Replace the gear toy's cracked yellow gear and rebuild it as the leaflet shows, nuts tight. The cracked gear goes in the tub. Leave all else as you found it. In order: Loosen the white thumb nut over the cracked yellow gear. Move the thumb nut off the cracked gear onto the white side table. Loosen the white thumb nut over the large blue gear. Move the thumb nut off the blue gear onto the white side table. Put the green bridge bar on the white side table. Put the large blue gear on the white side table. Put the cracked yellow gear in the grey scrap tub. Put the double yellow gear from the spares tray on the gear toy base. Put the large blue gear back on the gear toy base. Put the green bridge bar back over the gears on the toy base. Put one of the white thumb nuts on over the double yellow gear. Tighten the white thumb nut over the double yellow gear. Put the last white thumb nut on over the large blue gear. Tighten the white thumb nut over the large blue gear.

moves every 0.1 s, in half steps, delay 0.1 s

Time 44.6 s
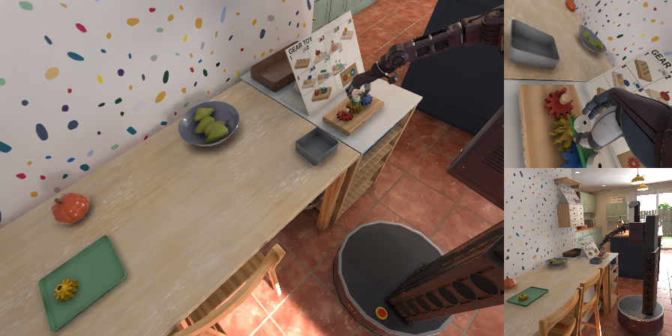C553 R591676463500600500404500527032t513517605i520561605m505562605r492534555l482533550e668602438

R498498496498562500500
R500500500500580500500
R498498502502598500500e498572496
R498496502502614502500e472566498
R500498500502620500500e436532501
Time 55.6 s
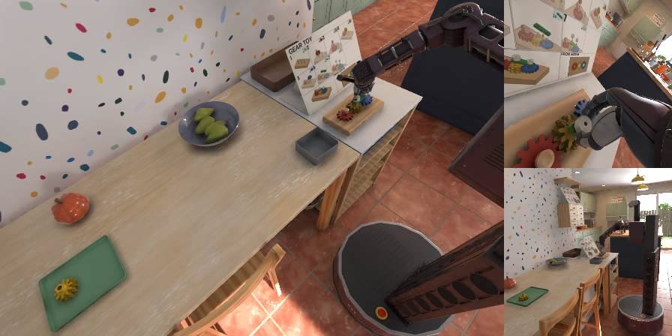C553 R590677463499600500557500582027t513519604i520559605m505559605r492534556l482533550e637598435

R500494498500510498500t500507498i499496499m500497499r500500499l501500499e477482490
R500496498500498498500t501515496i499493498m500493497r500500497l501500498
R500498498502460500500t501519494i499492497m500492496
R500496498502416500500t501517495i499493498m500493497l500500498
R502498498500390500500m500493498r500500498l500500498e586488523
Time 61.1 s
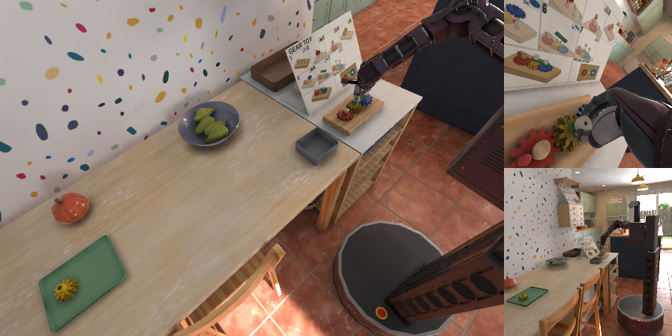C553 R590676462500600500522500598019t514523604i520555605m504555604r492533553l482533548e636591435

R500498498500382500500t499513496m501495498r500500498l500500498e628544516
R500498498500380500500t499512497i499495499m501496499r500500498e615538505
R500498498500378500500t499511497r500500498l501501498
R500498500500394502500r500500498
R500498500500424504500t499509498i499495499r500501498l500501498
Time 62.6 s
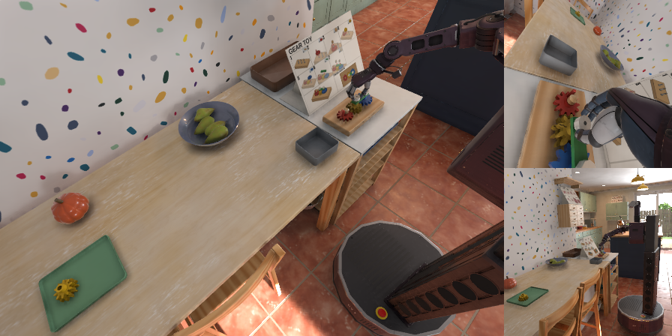C553 R590676463500600501402501483021t513523605i520557605m505556605r492535549l482534544e666606438

R498498496498420502500t498505499i499496499
R500498496498462502500t498508498i499495499m500496499
Rt499511497i499494498m500495498r499501499
R500498498500498498500i500495499m500496499l500501499
Rt500510498
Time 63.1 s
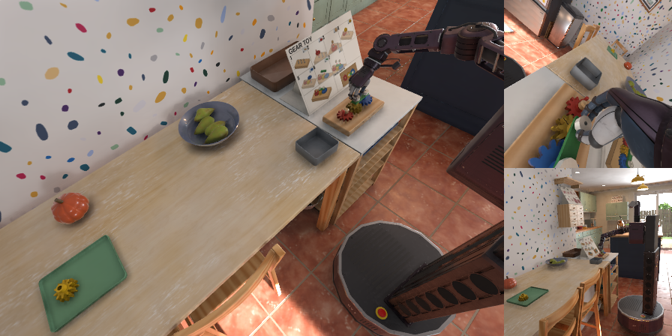C553 R590676463499600500418499442020t512523604i520556605m505556605r492535548l482534544e656613437

Rr500501499
hold
R500496498
hold
R500494498
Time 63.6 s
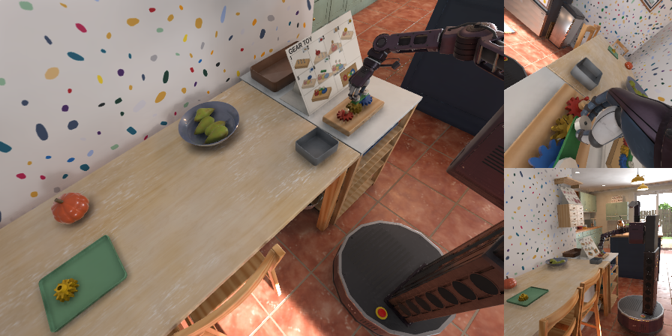C553 R590676463500600499419499442020t512523604i521556605m505556605r491536547l481535543e655613437

R500494498
hold
hold
R500478496
R501458492502504500500e520472504
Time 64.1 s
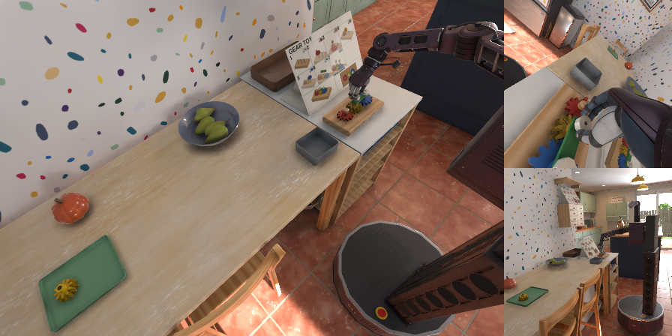C553 R590675463500600499419499442020t512523604i521556605m505556605r491536547l481535543e655612437

R510456473502514500500e548460504
R520468452500526500500
R527482434500534500500
R530494427500538500500t502509498m500495498
R528504427498540500500
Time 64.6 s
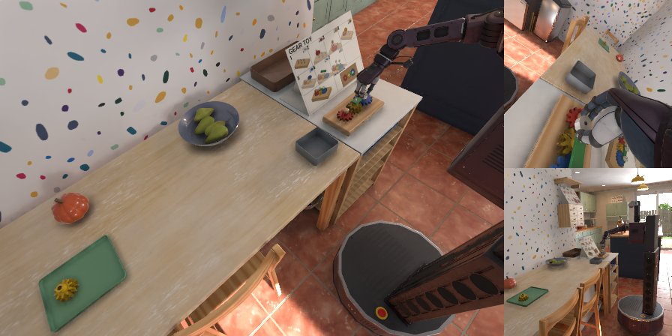C553 R595667453500600501409501458020t512523604i521556605m505556605r491536547l481535543e669604437

R525514432498540500500
R519528442498540500500
R518542450498540500500
R515556459498540500500
R511566465498540500500
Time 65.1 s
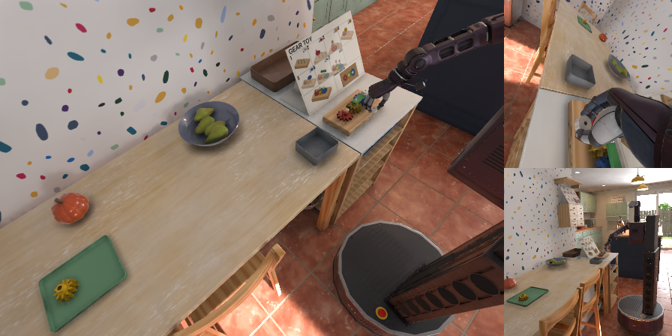C553 R601674439500600500400500493020t513523605i521556605m505556605r491536547l481535543e681599435

R508568471500538502500
R506564479500536502500
R503558488500534500500
R502556494502532500500
R500550498502526500500
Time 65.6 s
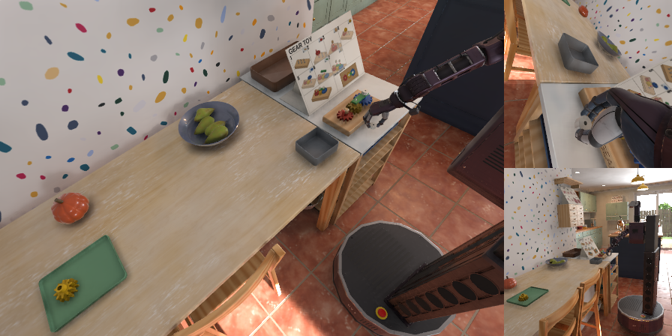C553 R602690433500600499403500524020t513523605i521556605m505556605r491536547l481535543e684612433

R500542498502522500500
R500524498500514500500
R500510498
hold
hold
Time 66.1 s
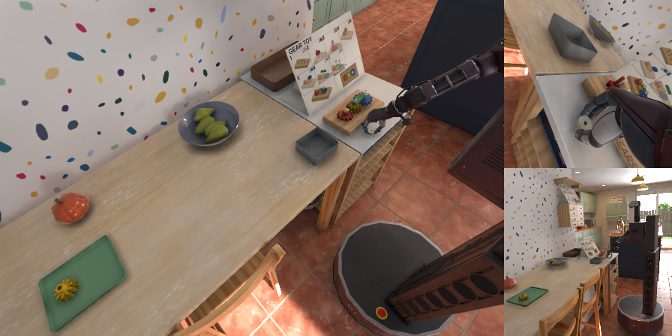C553 R603698433500600500407500536020t513523605i521556605m505556605r491536547l481535543e683622431

hold
Rt500505499i499498499m500498499
R498498498502498500500t499500500i500499500m500499500
Rt500498500i500502500m500502500
R500496498500500500500t500496500i500504500m500504500
R500484498500510500500t500493500i500508500m500508500r500500501l500500501
R500470498500520500500r500497503l501498503
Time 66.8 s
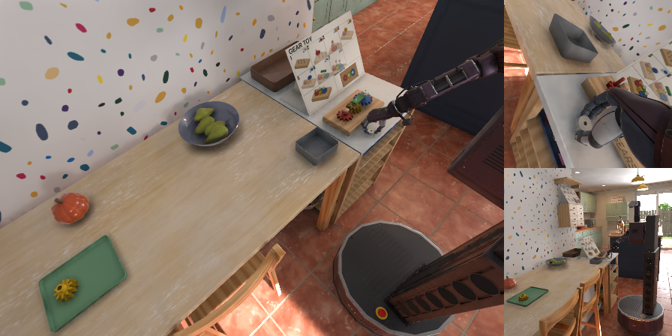C553 R603697433500600500407500536025t513520605i521558605m505558605r491536547l481535543e683622431

R498456500500528500500t500496500m500503501r500499503l500499503
R500448502500534500500i499501500r500499505l501498504
R498444506500536500500r500499504l500499503
R499444510500536500500r500499504l501499503
R497444516500538500500
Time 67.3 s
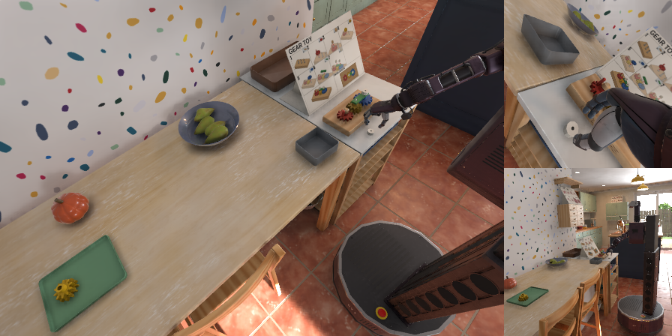C553 R603687434500600500418500557036t513515605i520564605m505563606r492534553l482533548e685620431

R497444518500538500500
R498446520500538500500r500500501l500500501e485478511
R500450524500538498500
R498456530502538498500
R497464534500538500500e477484510
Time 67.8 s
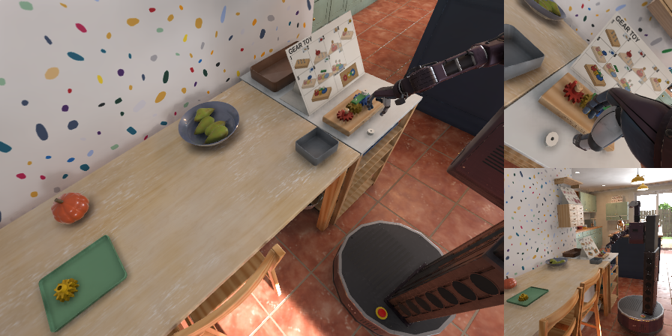C553 R603673439500600500441500581036t513515605i520564605m505563606r492534555l482532550e682616433

R497476540500538500500e473476512
R498482546500540500500e471474512
R498490552502540500500e469478511
R499496556500538498500e467474511
R499500558500538498500e463472511
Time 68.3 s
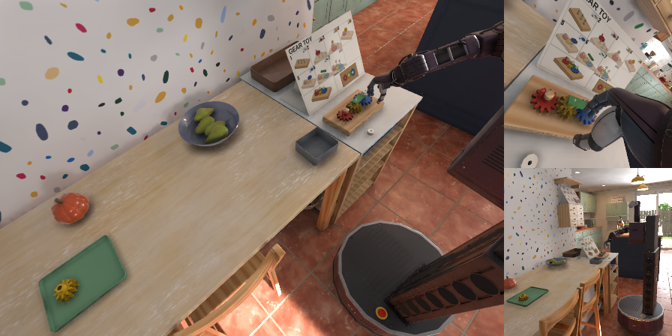C553 R602667451499600500472500596036t513515605i520564605m505563606r492534555l482533550e676611436

R499498560502538500500e463472509
R499498558502538500500e461472509
R499498556500538500500e456474508
R498500552500538500500e456482506
R498502544502534500500e460488503
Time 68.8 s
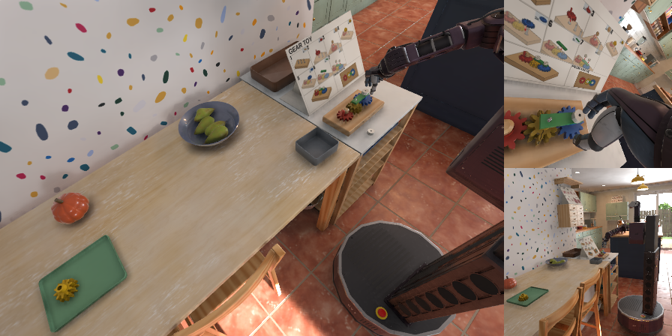C553 R602668466500600500506500600036t513515605i520564605m505563606r492534555l482533550e666604438

R498512526502526500500e466494503
R501516510502518500500
R502510500
hold
hold
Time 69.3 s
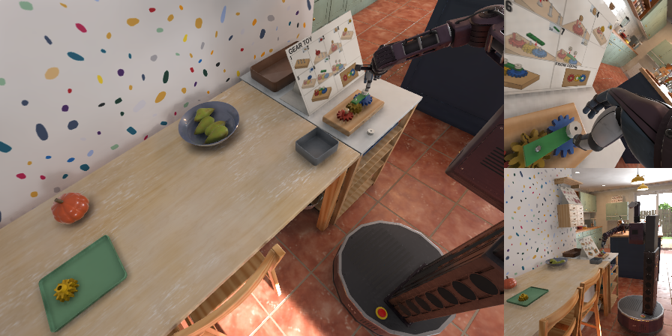C553 R602670473500600500526500596036t513515605i520564605m505563606r492534555l482533550e659603438

hold
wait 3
R498514496t500504499i500498499m500498499e490498501
R498528496t500509499i500496500m500495499r500500498l500501498e484496501
R498532498t500503500i500499500m500498500r501500500l501500500e484498501
R500528498t500498500m500501500r500500501e488500501
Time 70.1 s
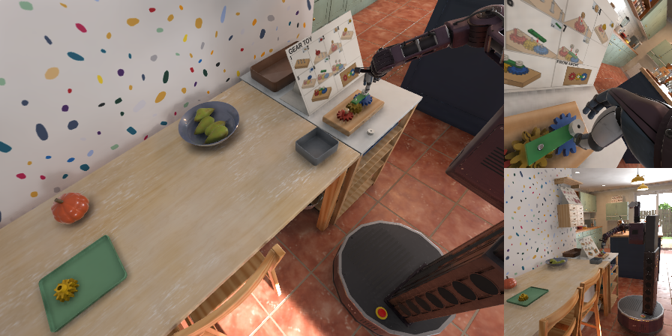C553 R602673472500600500526500597031t513518604i520562605m505561605r492534555l482533550e657602438

R500516498r500500501l500500501e494502498
Re496500500
hold
Rt500504500i500495500m500495500
hold
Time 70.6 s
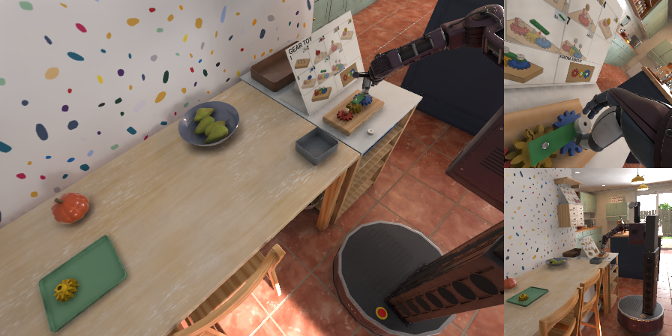C553 R602677473500600500526500597033t513516604i520562605m505562605r492534556l482533550e655602438

Rt500504500
Rt500504500i500497500m500497500
Rt500502500i500499500m500499500
Rt501512497i499494499m500495498r500500498l500500499
Rt502518495i499492498m499492497l501500498
Rt501512497i500495499m500495498r500500497
Rt501512496m500495498l501500498
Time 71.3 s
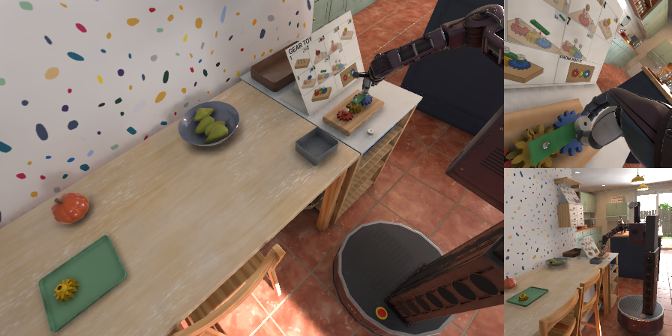C553 R602677472500600500526500597020t513522604i519555605m505555604r492534554l482533549e655602438

Rt500512497r500500498l501500498e494490500
Rt500511497m500496498r500500498
Rt500510498m500496499r500500498l500500498
Ri499497499m500497499r500500498l500500498
Rt500509498r500500498
Ri499498499r500500498l500500498
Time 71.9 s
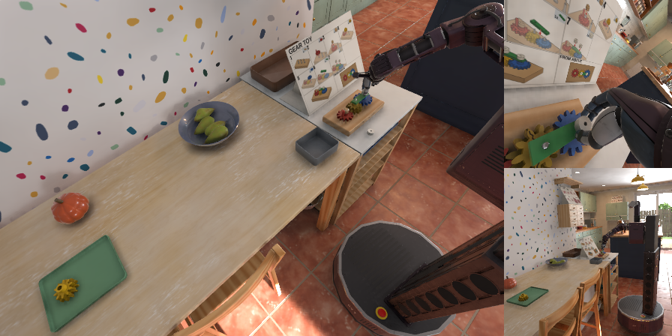C553 R602677472500600500526500597021t513522604i520555605m506556604r492534550l483533545e655601438

Rt500508498r500501498
R500498498500476500500l500501499
R500498498500436500500t500509498i500497499
R500498498500404500500t500511497i500496499m499496499r499501499
R502498498500392500500t500513497i500495499l500501499
R500498498500390500500t500515496i499493499m500493498e573502490
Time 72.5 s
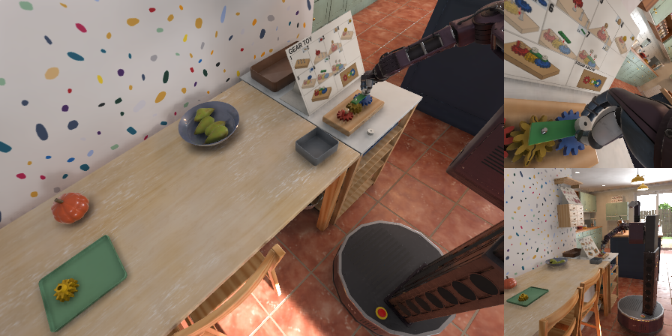C553 R602677472500600500489500599021t513522604i520555605m505555604r492535548l482534544e663600438

R500500498500394500500r500501499
R500500498500404502500t499513496
R500498498500424502500t499511497i500494498m500495498
R500498500502442502500t499509498i500495499m500495499e498490500
R500498500502450500500t499508498i500496499m500496499
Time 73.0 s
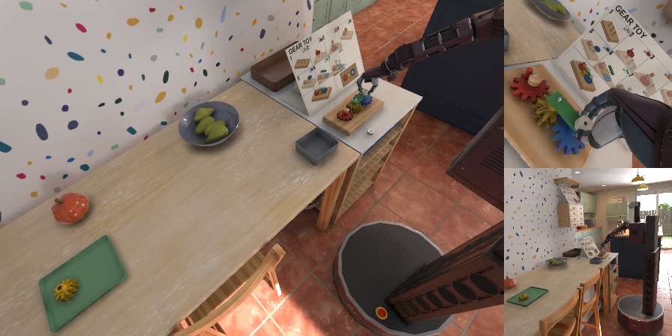C553 R602677472500600499419501558020t513523604i520555605m506556605r492536547l482535543e672597437

R500498500502452500500t499508498
R498500500500442500500t499507499i499497499m499497499
R500500500500428500500t499506499r500500501l500500501e509588493
R500500500498416500500t498505499i499498499m500498499
R502500500498406500500m500499500r500500502l500500502
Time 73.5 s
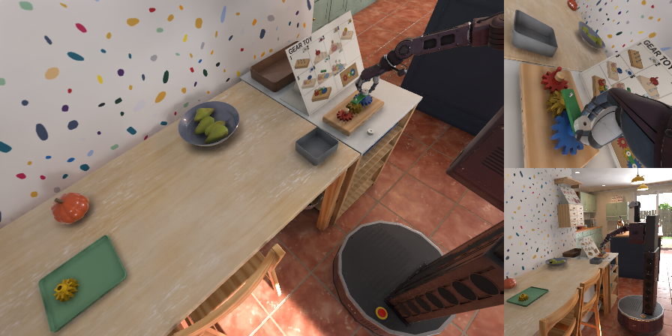C553 R601677472501600501401501512021t514521605i520555605m505555605r492536547l482535543e674608436

R500500496498400502500t499503500i500498500
R500498494498432502500t500501500i500498500m500499500r500500499l500500499
R500500496500470500500t501498500i500499500m500501500l500500499
Rt501496500i500503500m500504500
R500500496500504500500t501495500i500504500m500505500
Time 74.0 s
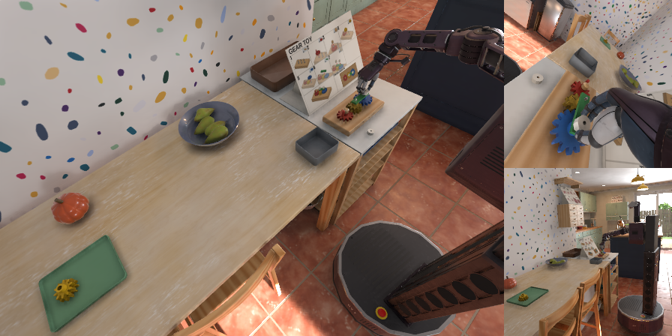C553 R602677473499600500412499452022t513521605i520557606m505555605r492536548l481535543e661616437

R500498498500544500500e550486498
R500498500500586498500t500498500i500502500m500503500r500500501l500500501
R502496496500598500500r500499503
R500496494500588502500t499500500i500501500l501498503e552452496
R498498496500578502500r500499505l501499503
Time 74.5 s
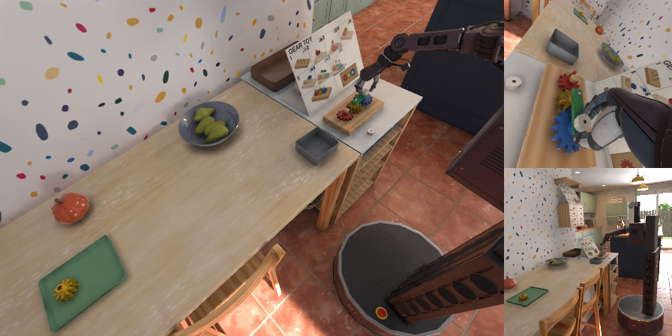C553 R602677473501600500400501495032t514517605i520561606m505561605r492535548l481535544e673612436

R498498496500570502500l501498503
R500498494500564502500r500500504l501499502
R500498494500562502500r500500502l500499502
R498498496500566500500r500500502
R498498498500580500500l500500501
